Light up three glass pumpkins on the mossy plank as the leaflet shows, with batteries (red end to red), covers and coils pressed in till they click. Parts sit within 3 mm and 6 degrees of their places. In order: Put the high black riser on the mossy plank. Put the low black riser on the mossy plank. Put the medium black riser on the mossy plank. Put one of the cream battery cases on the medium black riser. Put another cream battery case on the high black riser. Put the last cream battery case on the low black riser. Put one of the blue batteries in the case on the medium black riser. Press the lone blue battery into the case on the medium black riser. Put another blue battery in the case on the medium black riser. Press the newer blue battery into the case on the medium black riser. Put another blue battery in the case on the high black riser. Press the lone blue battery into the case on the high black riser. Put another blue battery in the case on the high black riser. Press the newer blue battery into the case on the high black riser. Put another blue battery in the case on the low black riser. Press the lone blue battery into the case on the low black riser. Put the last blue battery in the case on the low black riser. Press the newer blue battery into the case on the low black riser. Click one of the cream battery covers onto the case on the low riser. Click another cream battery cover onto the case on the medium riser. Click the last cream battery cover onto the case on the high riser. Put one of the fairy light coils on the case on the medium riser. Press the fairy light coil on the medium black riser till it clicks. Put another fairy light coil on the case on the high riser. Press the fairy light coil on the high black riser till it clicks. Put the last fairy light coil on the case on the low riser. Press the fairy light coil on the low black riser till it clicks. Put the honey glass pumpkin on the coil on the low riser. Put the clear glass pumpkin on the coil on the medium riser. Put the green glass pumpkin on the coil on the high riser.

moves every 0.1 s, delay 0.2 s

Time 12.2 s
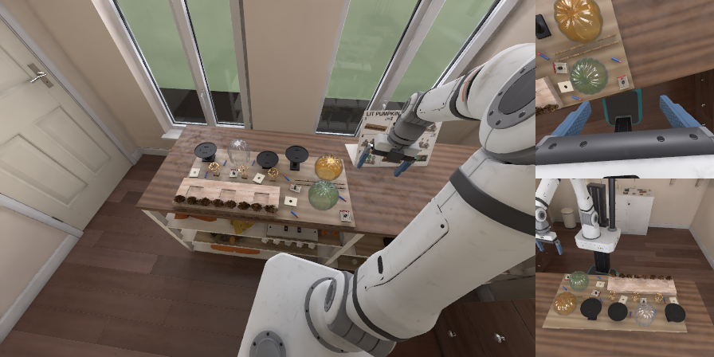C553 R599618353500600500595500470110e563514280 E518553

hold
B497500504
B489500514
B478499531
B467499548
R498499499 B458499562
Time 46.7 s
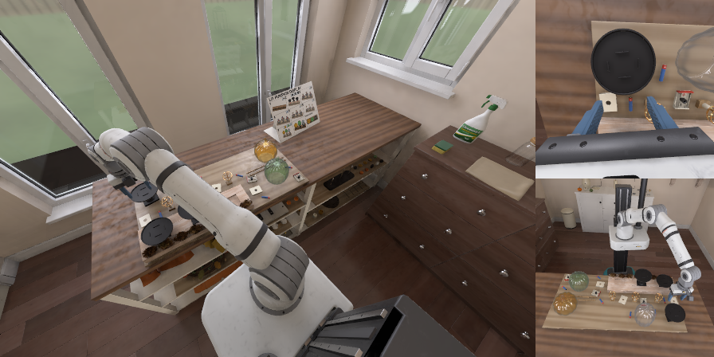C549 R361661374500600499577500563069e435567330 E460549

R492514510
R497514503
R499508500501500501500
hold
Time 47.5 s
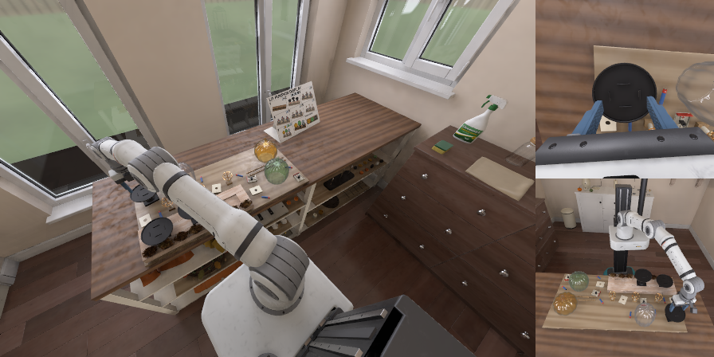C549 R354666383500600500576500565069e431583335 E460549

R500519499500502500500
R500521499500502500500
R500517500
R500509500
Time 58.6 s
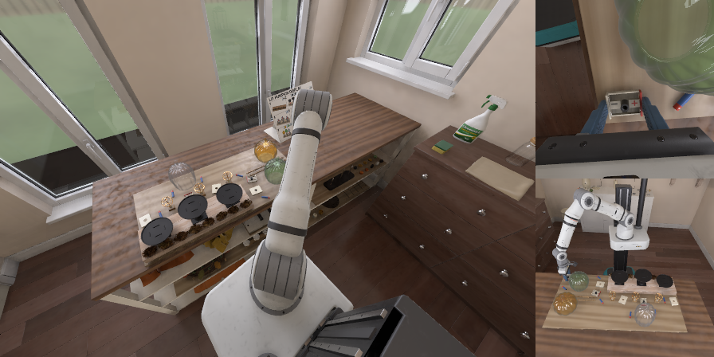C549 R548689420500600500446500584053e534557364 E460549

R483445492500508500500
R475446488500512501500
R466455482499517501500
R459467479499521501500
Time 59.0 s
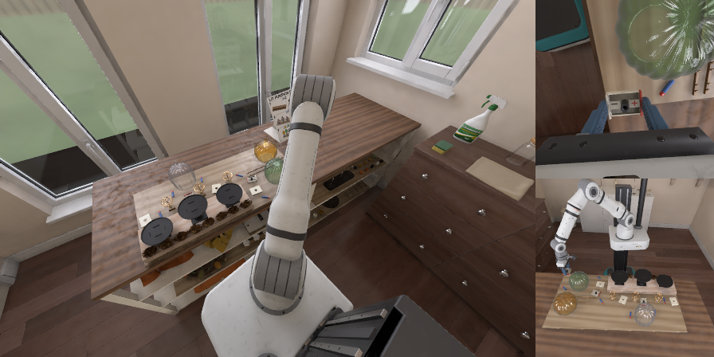C549 R544670419500600501452500588053e530544355 E460549

R451482476499525500500
R446493474500528500500
R442499472500529501500
R441501470500530501500
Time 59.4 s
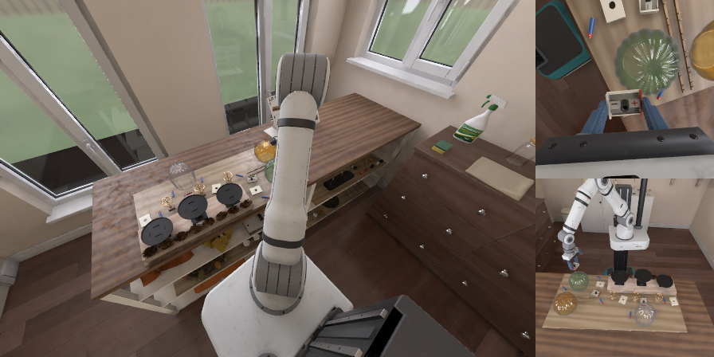C549 R528656411500600500479500598053e520532344 E460549

R440501470499531501500
R440501470500531501500
R440501470500531501500
R440501470500531501500
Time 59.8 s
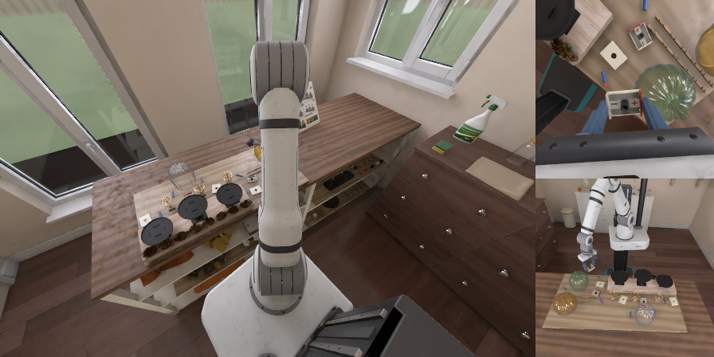C549 R503656398500600500523500597053e508527337 E460549

R441501471499530501500
R444501473499528501500
R452501477500525501500
R461503481500520501500
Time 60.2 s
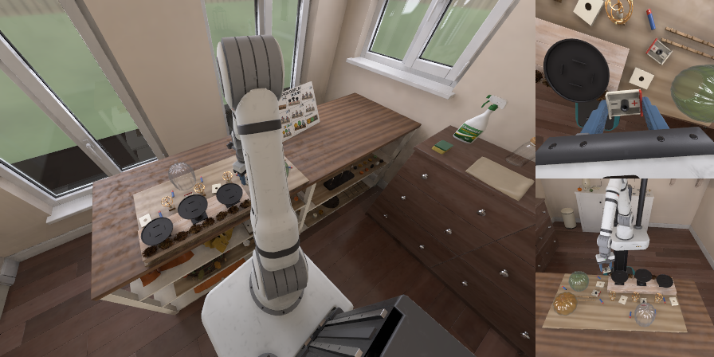C549 R479656385501600500563499578053e496524330 E460549

R472509487500514501500
R482516492499509501500
R491518497
R498515499
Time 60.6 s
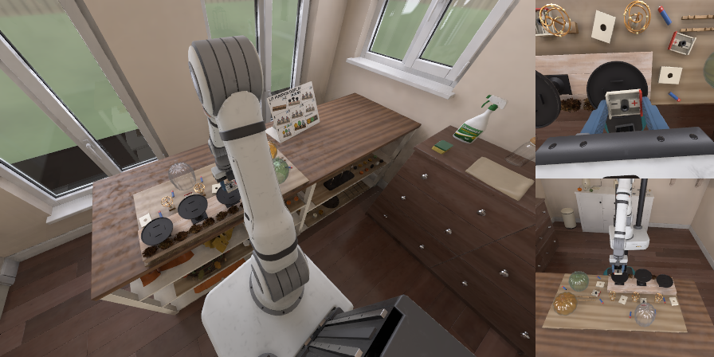C549 R462658377501600500583499556053e488524328 E460549

R500509500
hold
hold
hold
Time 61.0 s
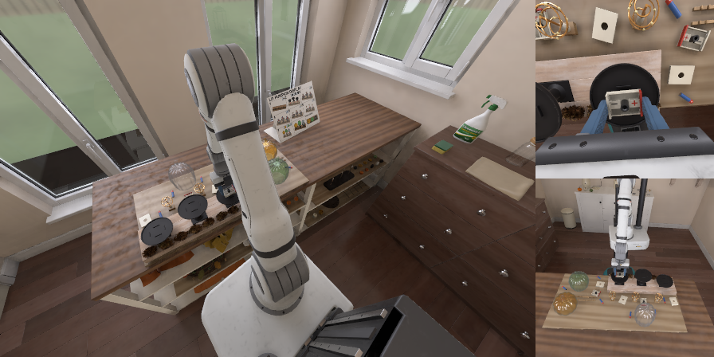C549 R460664376500600500585500553053e485527331 E460549

R500502500501501500500
R500504501
R500505500
R500505500
R500505500
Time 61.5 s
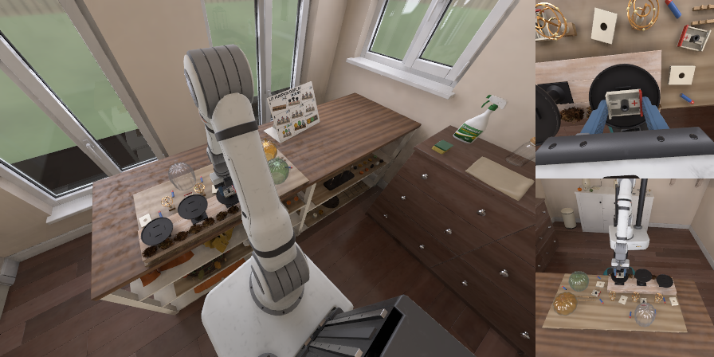C549 R460665376500600500585500552053e485528332 E460549

R500505500
R500503500
hold
hold
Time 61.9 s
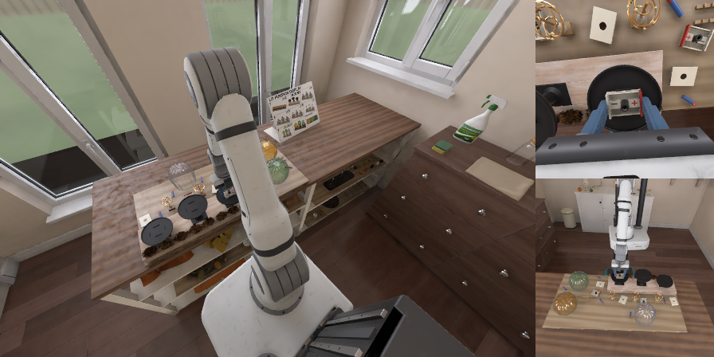C549 R460667376500600500585500552053e484529333 E460549

R500500500500500500510
R500500500500500500509
hold
hold
hold
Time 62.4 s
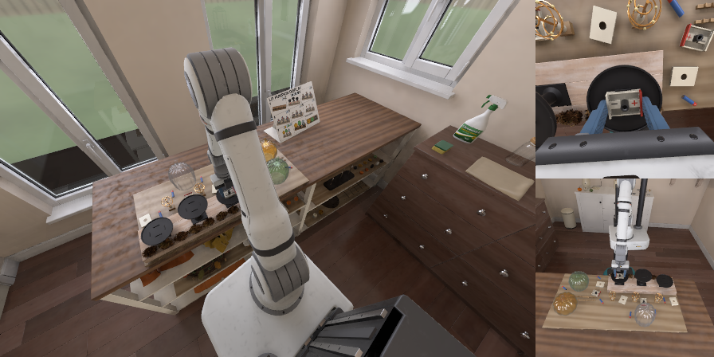C549 R460667376500600500585500552058e484529333 E460549

hold
R500491500
R501482501
R504479506500501500500
R508484513500503500500
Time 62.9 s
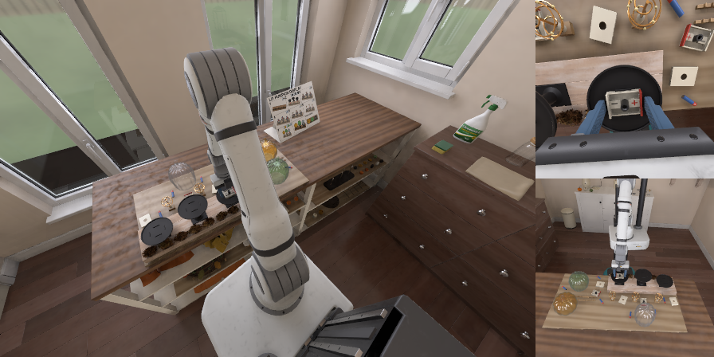C549 R460666376500600500585500552062e484528332 E460549

R512493523500505500500
R517501531500506500500
R523508541500508500500
R527514549500510500500
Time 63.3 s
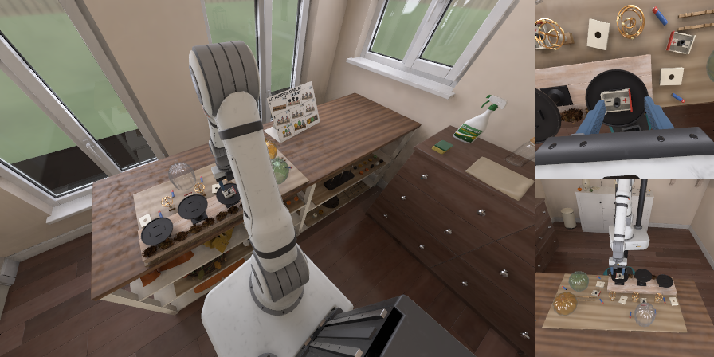C549 R463660382500600501587500549062e488526331 E460549

R528520551500510500500
R526524549500510500500
R522525542500508499500
R518524534501507499500
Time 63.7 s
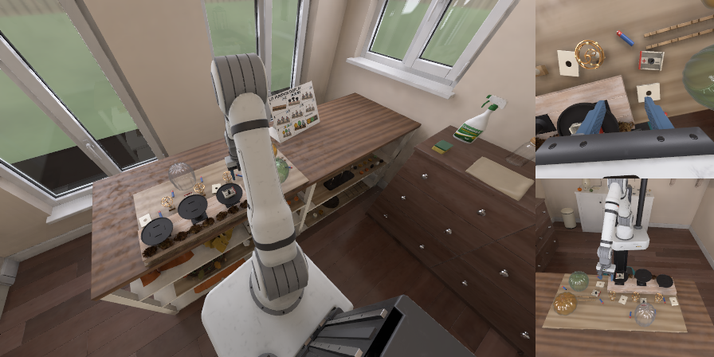C549 R473665401500600500593500537062e492534344 E460549

R513524524501505500500
R509525515501503500500
R504521507
R501515502
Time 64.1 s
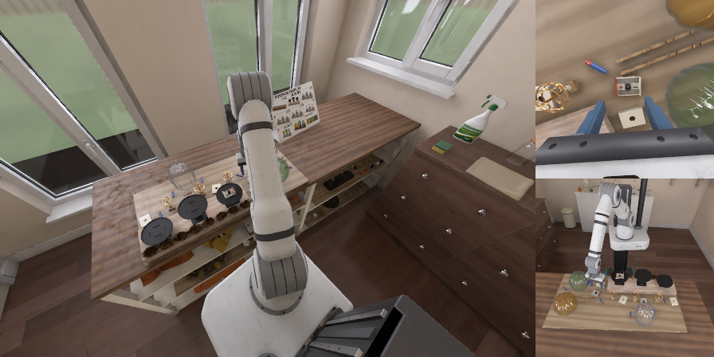C549 R481676415500600500596500527062e495546357 E460549

R500508500
hold
hold
hold
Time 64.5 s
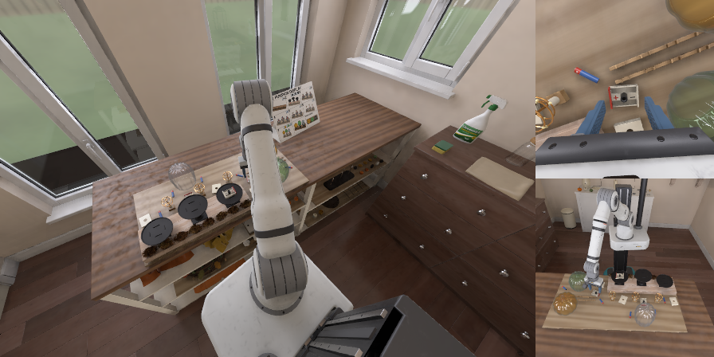C549 R482683417500600500597500526062e495551361 E460549

R499509499
R499518498
R499520499
R500515500500501500500
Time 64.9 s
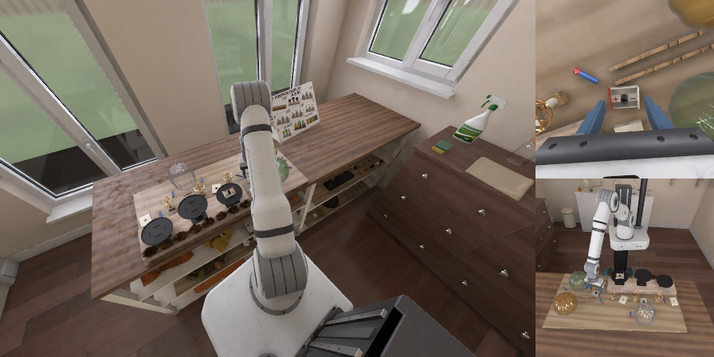C549 R481685417500600500597500526062e494551362 E460549

R500508499
hold
R500500500
R500500500500500500480
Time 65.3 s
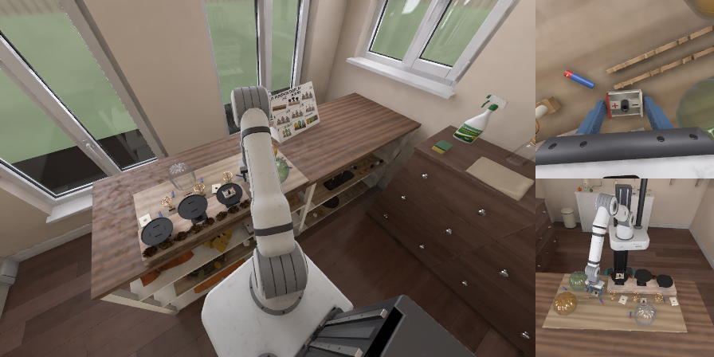C549 R481691417500600500597500525062e494556364 E460549

hold
hold
hold
hold
hold
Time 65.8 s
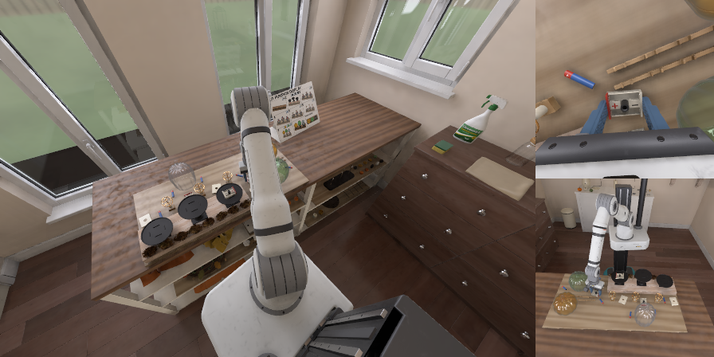C549 R481691417500600500597500525053e494556364 E460549

R500488499500499500500
R499476498500496500500
R493468492500487500500
R486467484500476500500
R478464476500463500500
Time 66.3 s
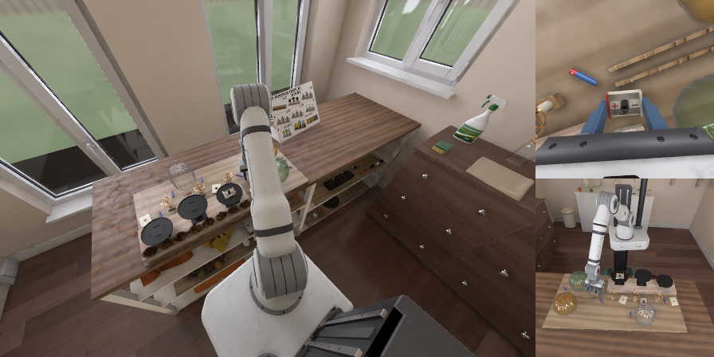C549 R481686416500600500596500528053e494552362 E460549

R473461470500453500500
R469461466499447500500
R468465465499445499500
R468474465500445499500
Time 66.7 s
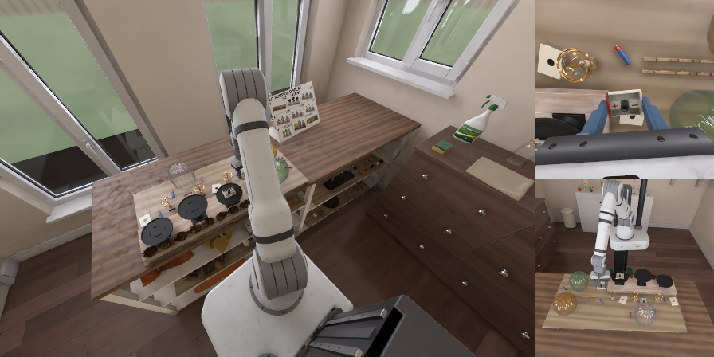C549 R473671407500600501571500570053e491540350 E460549

R467483465500445500500
R468489465499444500500
R468491466499444500500
R468491465500445500500
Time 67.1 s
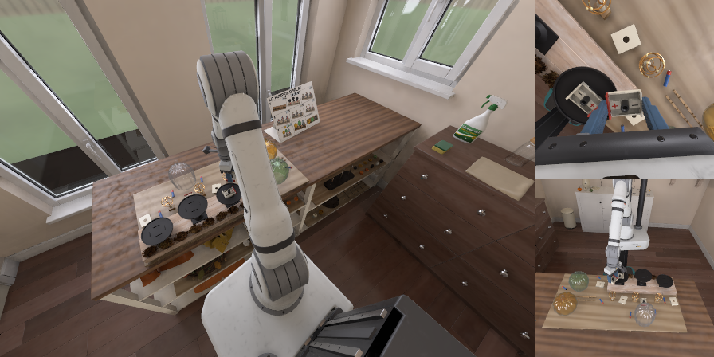C549 R459659393500600501499499600053e486530337 E460549

R468491465500445500500
R468491465500444500500
R468492465499444500500
R468492465499445500500
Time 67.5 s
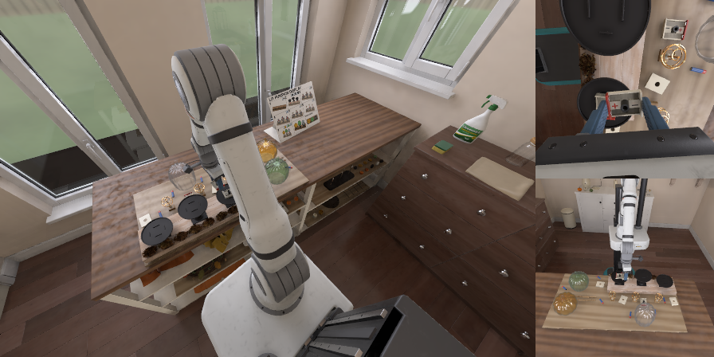C549 R446656378500600501426500568053e481526327 E460549

R469492467500447500500
R472493470500453500500
R477495475500460500500
R483503482499470500500
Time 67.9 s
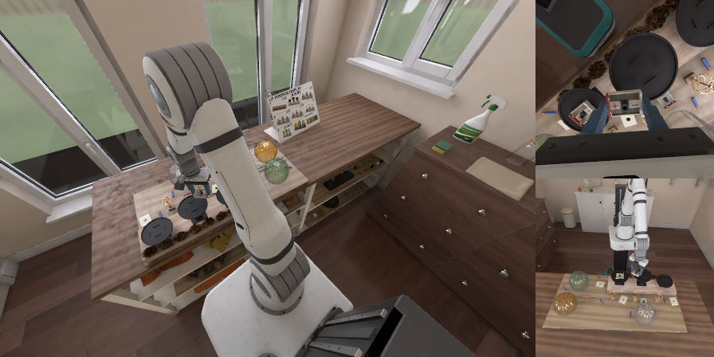C549 R433652363500600500400500494053e477524319 E460549

R489511488499480501500
R494516494500490501500
R498516498
R500510500500500500500
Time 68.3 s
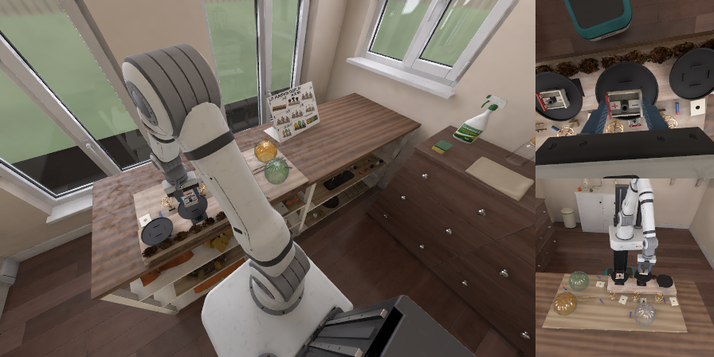C549 R425653355500600500413500450053e473525316 E460549

hold
hold
hold
hold
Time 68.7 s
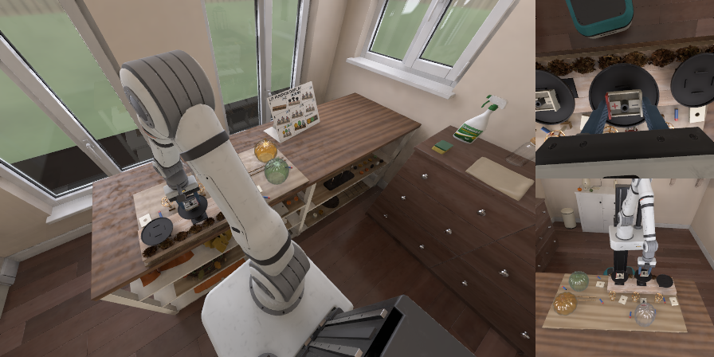C549 R425658354500600500415500448053e470526317 E460549

R501502500
R501504500
R501506500
R500506500
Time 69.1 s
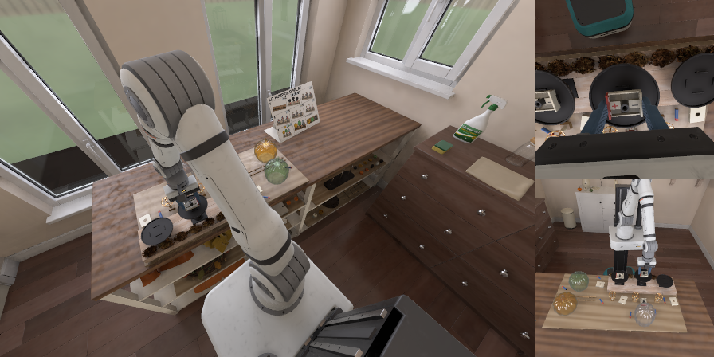C549 R425658355500600500415500448053e470526317 E460549

R500506500
R500505500
hold
hold
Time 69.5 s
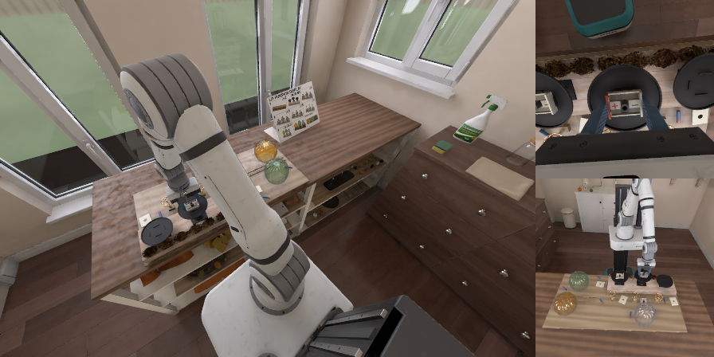C549 R425661355500600500415500448053e469528319 E460549

hold
R500500500500500500510
R500500500500500500509
hold
hold
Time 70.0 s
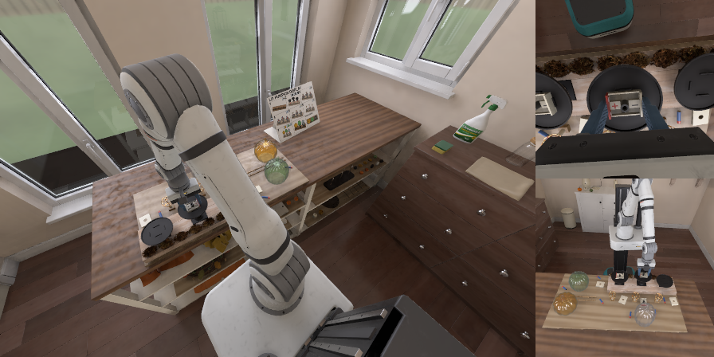C549 R425661355500600500415500448053e468528319 E460549

hold
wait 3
R500490500
R500480500500502500500
R499478502500508500500
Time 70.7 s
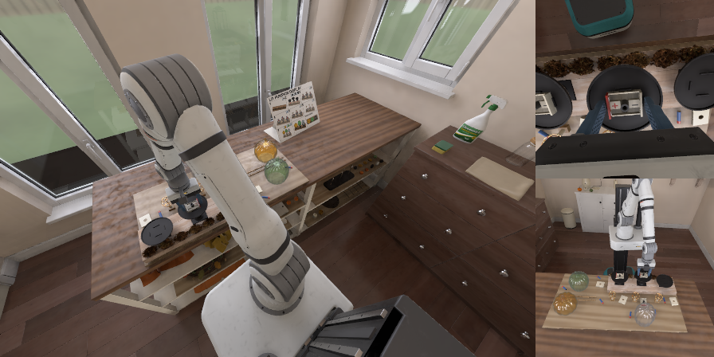C549 R425661355500600500415500448062e468528319 E460549

R497484505500517500494
R493492510500528500500
R491498513500538500489
R490501516499546500500
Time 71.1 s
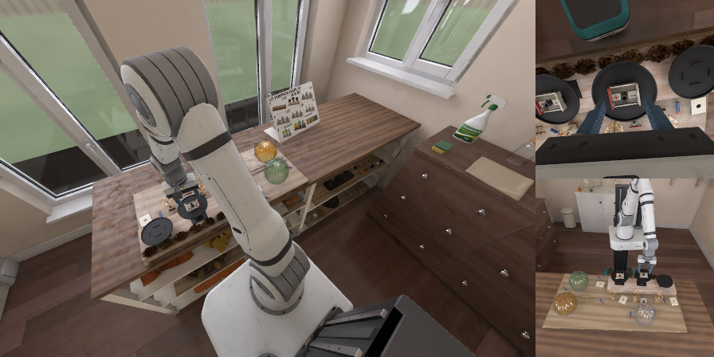C549 R424654356500600500409500459062e472525316 E460549

R488502518499552500495
R487502519500555500500
R487502518500555500494
R487501518500555500500
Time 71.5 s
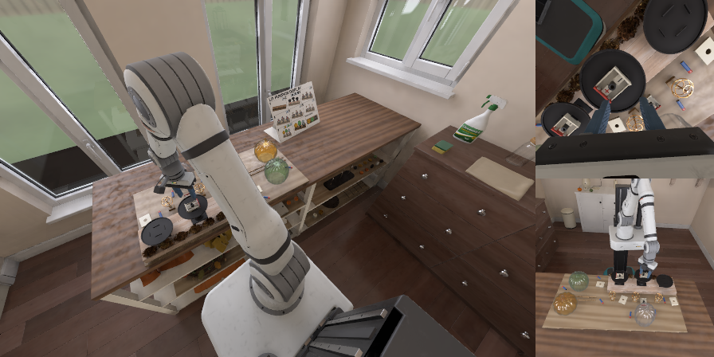C549 R420653362500600499402500521046e469528320 E460549

R487502519500555501495
R488504518500555500500
R488507518500555500495
R487511519500555500500
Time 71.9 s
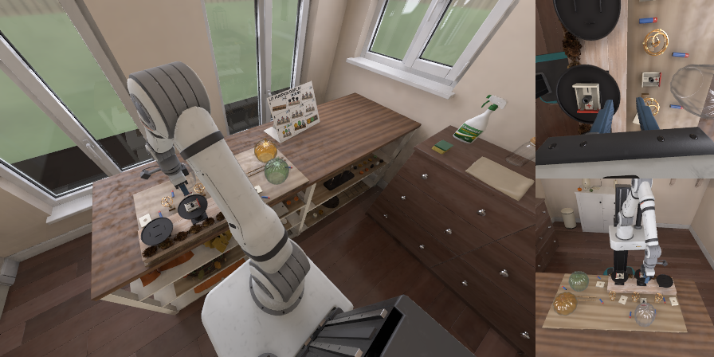C549 R414654370500600500448500585035e466532324 E460549

R487514519500555500495
R488516518501553500500
R489517516501550501497
R490521514500544501500
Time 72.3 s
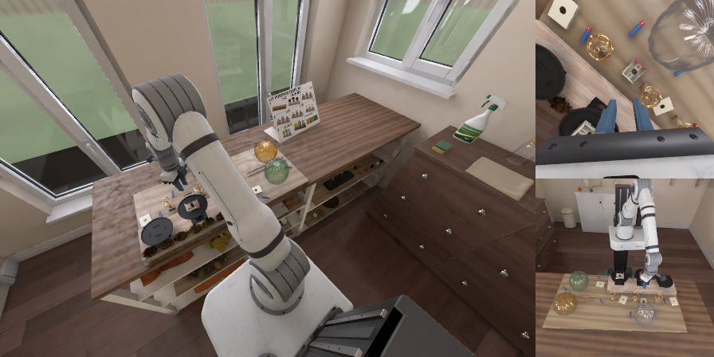C549 R409659378500600499525501597025e461539330 E460549

R491527512500536501500
R494535508500523500500
R498538504500511500500
R500531501500504500500
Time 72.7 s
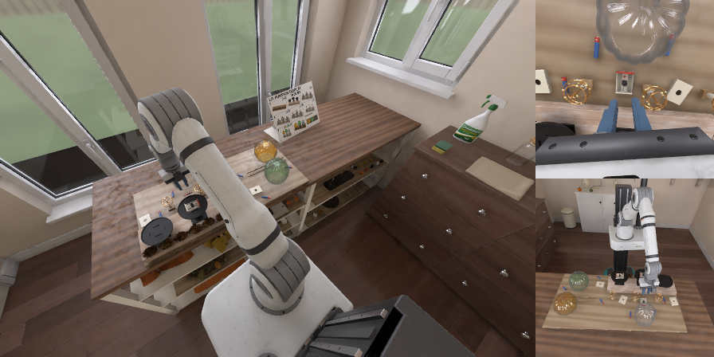C549 R404668384500600500578500563022e456547336 E460549

R500521500
R500509500
hold
R501500500
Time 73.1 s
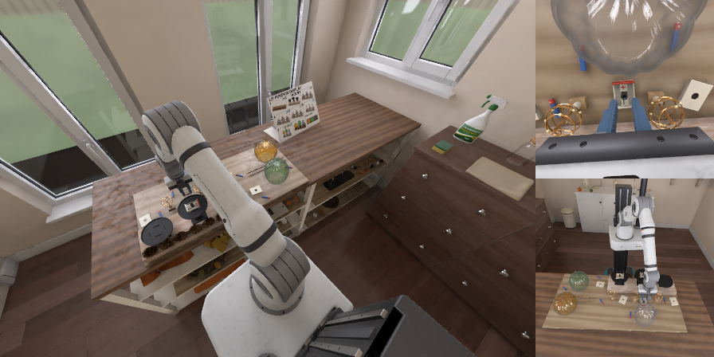C549 R404681385500600499584500554022e451555340 E460549

hold
R500502499
R500509499
R500517499
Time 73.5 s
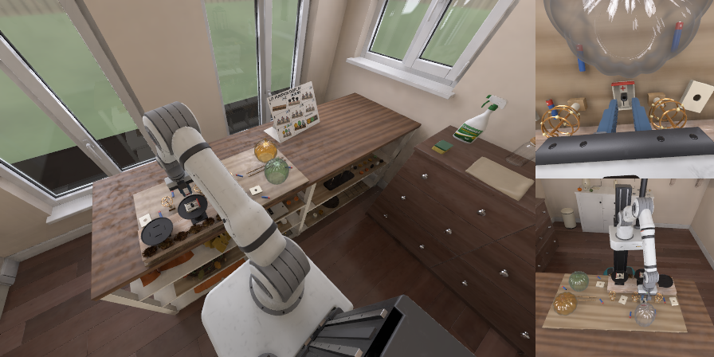C549 R404682385500600500584500554022e451556341 E460549

R500519499
R500515499
R500508500501500501500
hold
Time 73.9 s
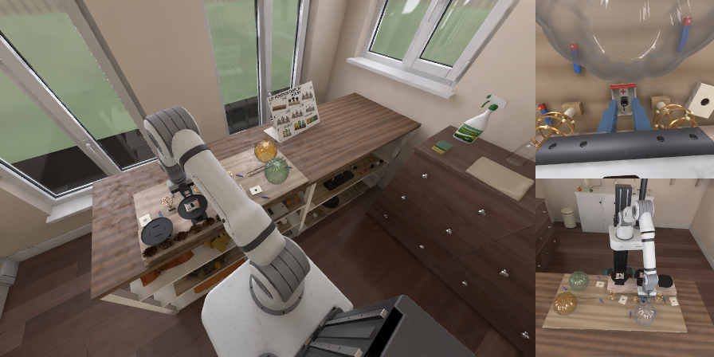C549 R404687384501600500584500554022e450559342 E460549

R500500500
R500500500500500500478
hold
hold
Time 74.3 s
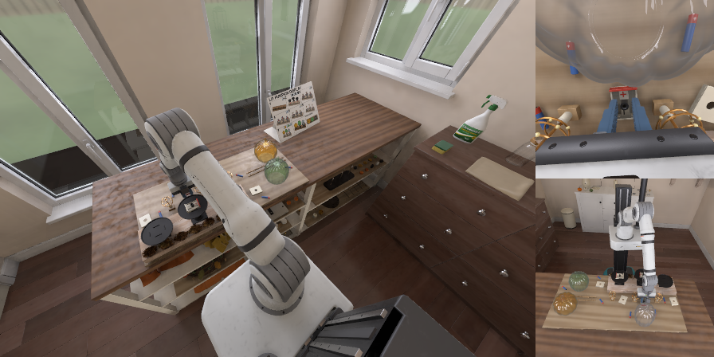C549 R404690385500600500584500554022e449560343 E460549

hold
hold
hold
R500489499500501500500
R499478496500503500500
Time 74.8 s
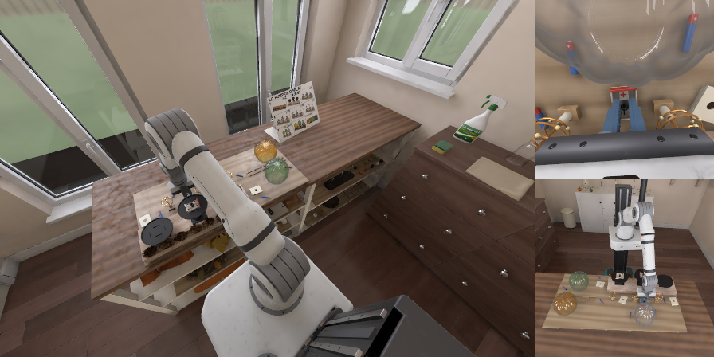C549 R404690385500600500584500554012e449560343 E460549

R497470489500509500500
R495468479499517500500
R491463467499528500500
R489461456500538500500
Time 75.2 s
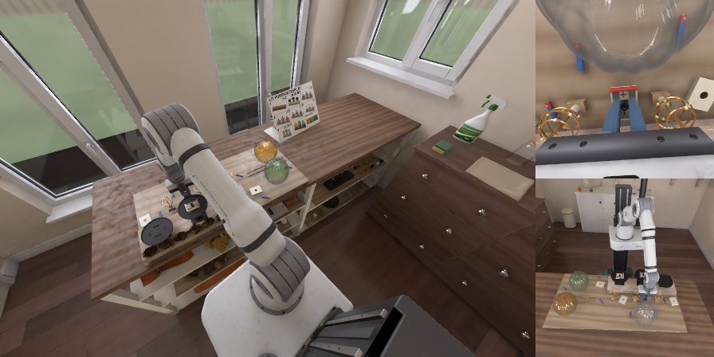C549 R403682383500600500587500549012e451555340 E460549

R486468447500546500500
R484478442499551500500
R483487441499552500500
R484491442499551501500
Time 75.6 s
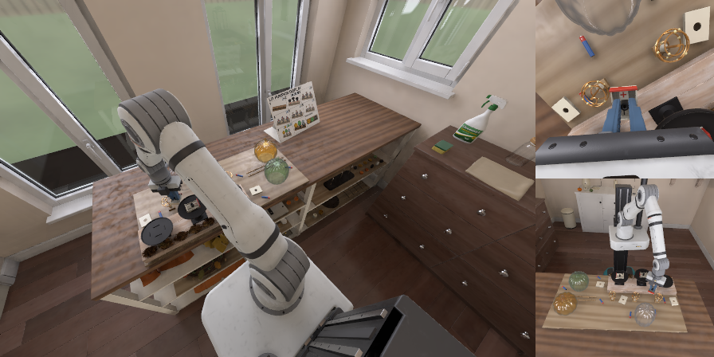C549 R399667366500600501600500499012e452543327 E460549

R487493449499545501500
R489496459499538500500
R492505471499527500500
R495514481499518500500
